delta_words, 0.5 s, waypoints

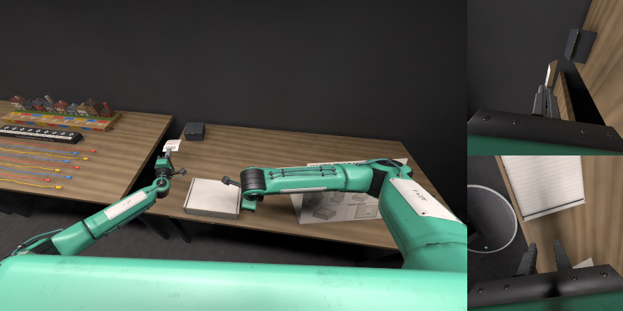R 64 619 285, 4 98 18, 20 -18 96, 30. L -324 617 550, -9 0 100, 0 100 0, 0. Base. Camera 782, 0 76 65, 100 0 0

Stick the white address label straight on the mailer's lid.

R right 1 down 2 away 3 tipaway 0 L right 1 down 2 away 3 tipaway 0 close 1 B462484540
